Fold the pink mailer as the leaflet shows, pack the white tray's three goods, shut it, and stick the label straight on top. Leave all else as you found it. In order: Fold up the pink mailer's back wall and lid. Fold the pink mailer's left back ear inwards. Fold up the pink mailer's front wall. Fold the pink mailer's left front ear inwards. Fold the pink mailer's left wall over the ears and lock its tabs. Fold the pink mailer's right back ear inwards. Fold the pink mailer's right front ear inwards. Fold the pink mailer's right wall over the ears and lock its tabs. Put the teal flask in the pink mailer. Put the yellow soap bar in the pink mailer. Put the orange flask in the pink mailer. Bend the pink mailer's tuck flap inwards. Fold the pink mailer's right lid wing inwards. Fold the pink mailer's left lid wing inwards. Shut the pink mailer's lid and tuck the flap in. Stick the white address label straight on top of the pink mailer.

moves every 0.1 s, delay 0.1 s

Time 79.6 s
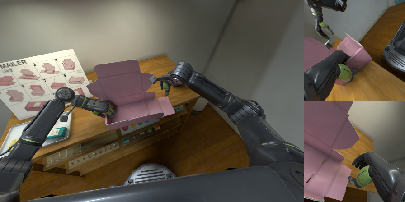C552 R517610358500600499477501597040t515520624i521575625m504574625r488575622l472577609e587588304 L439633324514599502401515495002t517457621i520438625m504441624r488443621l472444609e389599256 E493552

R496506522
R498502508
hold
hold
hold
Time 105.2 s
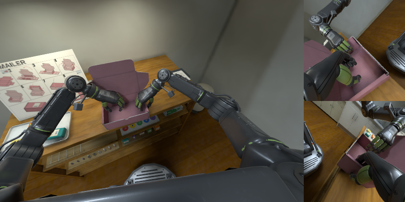C552 R490630339491600496410490458021t516536622i521573625m504571625r488569621l472572610e572589307 L451620329502600500402502482038t516480624i521427625m504426625r488426621l473424609e393596266 E493552

R501497500499499502500m501490497 L494474494502488493500
R501497500499499502500i500482495l500497500 L496480494502489493500
R501497501t502522491m500491497 L498486496501492495500
R501497500500499501500l500498500
hold
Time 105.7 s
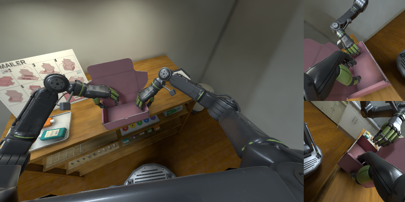C552 R490629340488599494411487456016t516538622i521570625m504568624r487566621l472569610e572589308 L449608327513599505408514464040t515481625i521426625m504425625r488426621l473424609e388595260 E493552

Ri499483495m500491497r500498500l500498500
R501499499 L501499499501500500500
hold
Rt503521491r500497500
hold
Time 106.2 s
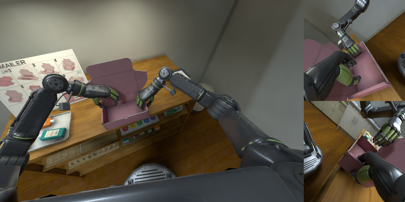C552 R490629340488599494412487455012t515540622i520567624m504565624r487564621l472567610e572589308 L449608327513599506408514464040t515481625i521426625m504425625r488426621l473424609e387595259 E493552

hold
R503499499i500484495m500492498r500497499l500498499
hold
hold
hold
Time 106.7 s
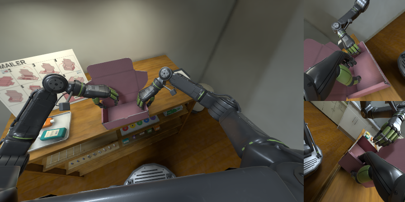C552 R490629340488599494412487455009t515541622i521566624m504564624r487562620l472565609e572589307 L449608327513599505408514464040t515481625i521426625m504425625r488426621l473424609e387595259 E493552

hold
hold
hold
hold
hold
